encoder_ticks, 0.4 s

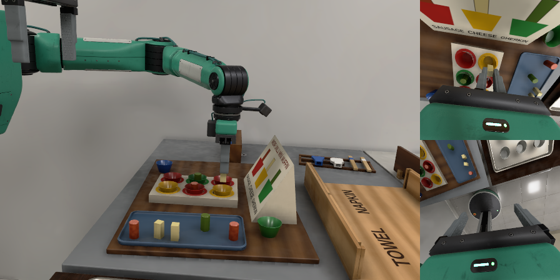R joints 116 44 -84 117 -62 103 -103, 443 -169 366, 0 0 -100, 0 -100 0, 110. L joints 90 29 -96 80 91 -84 58, 683 153 103, 0 -1 -100, 12 -99 1, 14. Torso joints 651. Base. Camera 787 -683 386, -16 95 -25, 98 18 4
3373,2552,1093,3375,1347,3215,872,110,3076,2379,955,2957,3088,1097,2704,14,651,0,0,2048

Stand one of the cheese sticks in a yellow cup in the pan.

3373,2552,1093,3375,1347,3215,872,110,3070,2384,953,2958,3084,1098,2696,12,650,0,0,2048
